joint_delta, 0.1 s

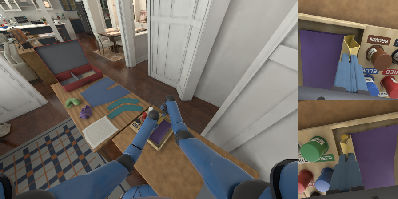R joints -3 39 55 5 -88 -134, 673 -171 121, 10 11 -99, -67 -73 -15, 2. L joints -31 25 79 -8 -102 -13, 526 -35 121, 10 11 -99, 68 72 15, 2. Torso joints 725. Base. Camera 103 -20 877, 72 -2 -69, -4 -100 -1

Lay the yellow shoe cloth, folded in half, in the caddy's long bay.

R513471526509508486498 L479492486489519522498 B500500500
